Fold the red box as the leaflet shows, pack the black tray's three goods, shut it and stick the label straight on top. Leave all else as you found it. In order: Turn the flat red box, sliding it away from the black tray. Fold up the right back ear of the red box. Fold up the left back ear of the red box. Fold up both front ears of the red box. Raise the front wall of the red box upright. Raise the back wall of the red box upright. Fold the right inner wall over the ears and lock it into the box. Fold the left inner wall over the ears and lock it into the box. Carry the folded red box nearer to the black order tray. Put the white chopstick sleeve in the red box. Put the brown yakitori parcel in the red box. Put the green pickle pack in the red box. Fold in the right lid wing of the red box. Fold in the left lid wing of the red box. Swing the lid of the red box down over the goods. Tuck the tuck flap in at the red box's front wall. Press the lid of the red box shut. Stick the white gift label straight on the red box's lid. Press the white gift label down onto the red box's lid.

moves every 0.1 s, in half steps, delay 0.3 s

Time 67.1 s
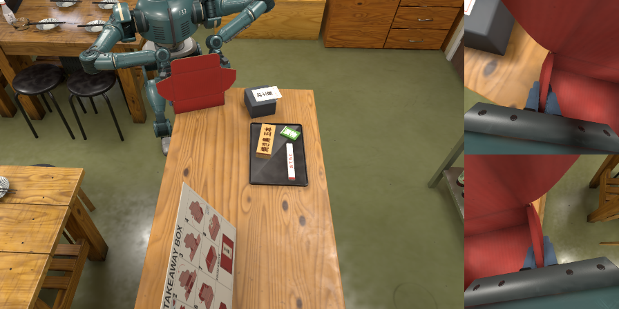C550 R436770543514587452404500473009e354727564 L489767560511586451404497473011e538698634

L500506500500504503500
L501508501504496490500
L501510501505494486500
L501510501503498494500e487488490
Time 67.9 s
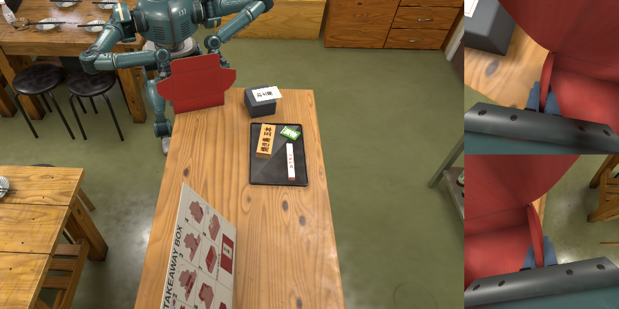C550 R436770543514587452404500473009e354727564 L489767560515586452404501472009e535697632

hold
hold
L500510500501500501497
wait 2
L501526501
L501540501
L501556501
L501568501
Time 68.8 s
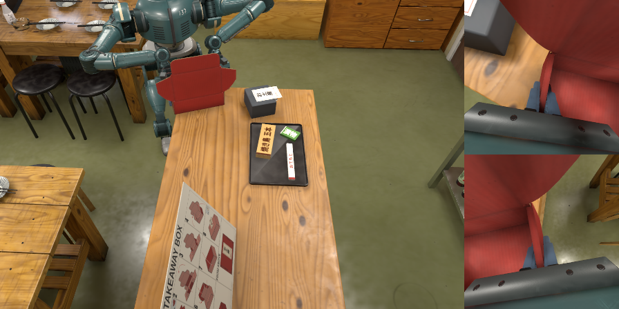C550 R436770543514587452404500473009e354727564 L489767560514586451404500472009e536697633

L501560501
L500542503
R501496496 L501516501
R501492496 L501494501
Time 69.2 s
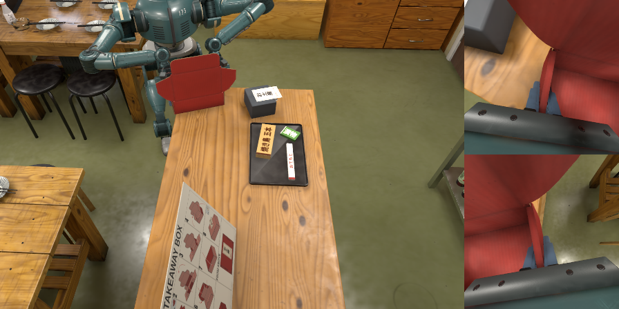C550 R436770544514587452404500473009e354727564 L489770560515586451404500472010e536699632

L501490501
R499494499 L500490503
R497498497497500500500
L499498501501502501500
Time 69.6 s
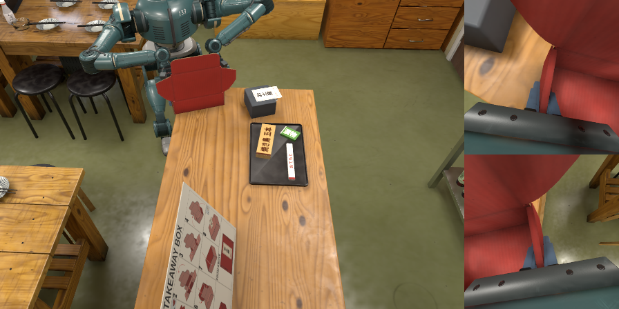C550 R436770543514587452404500472009e354727564 L489771560514586451404500471009e536699632

R497500497
hold
R497496497 L499496501
R497482497 L499482501
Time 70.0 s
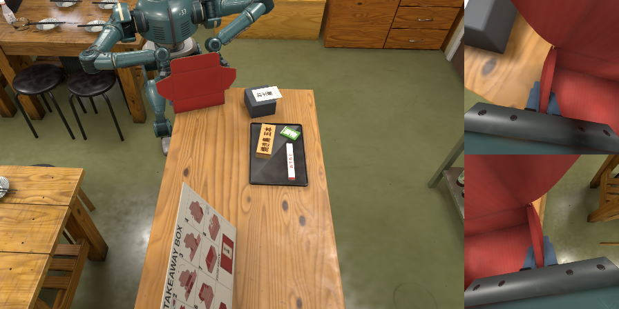C550 R436769543514587453404501472009e354727564 L489769560515586452404500471009e536698632

R497466497 L500466500
R499452499 L501452501e499476518
R500448497 L500448503
R498458496 L500458503
R497474497 L500474500
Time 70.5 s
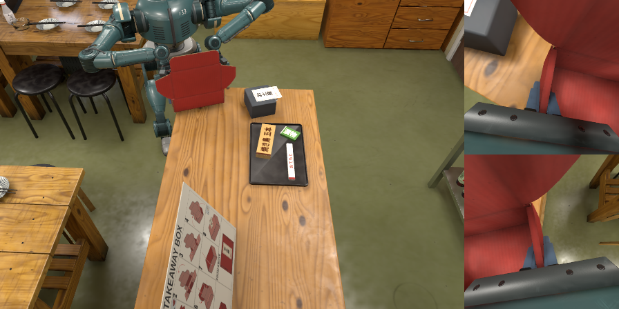C550 R436766543514587453404500472009e354725564 L489766560515586452404500472009e536697633

L500490500
hold
hold
R499494499 L500494503
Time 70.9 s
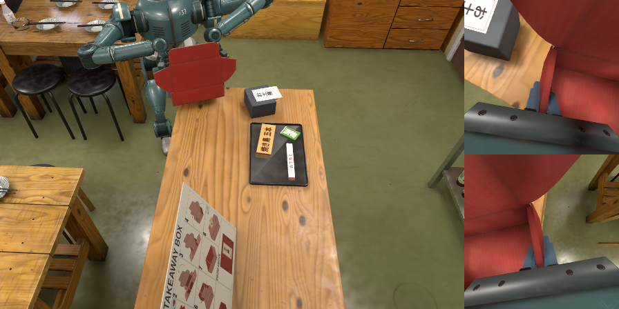C550 R436758543514587453404500472009e354721564 L489758560515586452404500472009e535693635

R499482499e500480500 L500482503e503482503
R498464496e499462501 L500464503e501464501
R497450497e499450501 L499450501e501454501
R497446497e499450501 L499446501e502454504
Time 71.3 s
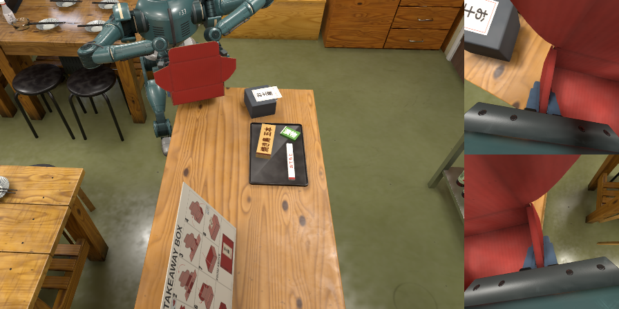C550 R436757543514587453404500472009e354721564 L489757560515586452404500472009e535693635

R499448499e500452500 L500448500e502456504
R499454499e500456500 L501454501e503458503
R499468499e499462499 L500468503e503462500
L500484503e501478499
